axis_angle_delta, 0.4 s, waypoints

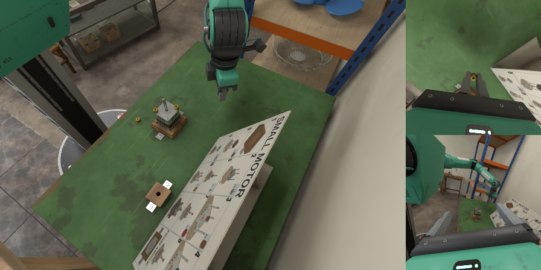R 323 -309 329, 14 99 -7, 90 -10 42, 110. L 616 203 132, 1 0 -100, 67 -75 0, 13. Base. Camera 795 -177 617, -27 42 -87, 84 54 0

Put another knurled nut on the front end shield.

right position: 0.0 0.0 0.0; rotation: -0.07 0.87 -0.49 0.1
left position: -13.8 -8.1 3.9; rotation: -0.01 0.02 1.00 18.6; gripper: 0.0
base: 0.0 0.0 0.0
